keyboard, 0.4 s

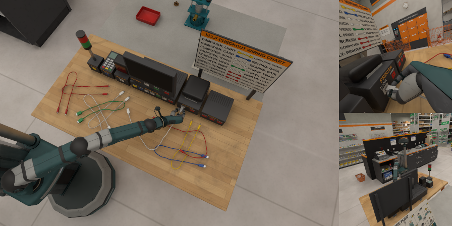R 68 1190 457, 35 50 79, 91 -1 -40, 4, tips 16 33 123, 16 60 126, 7 45 63. Base. Camera 2088, 0 94 35, 100 0 0

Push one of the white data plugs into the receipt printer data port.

> f6 x3 thumb -1 -4 1 index -1 2 0 middle 0 -1 4
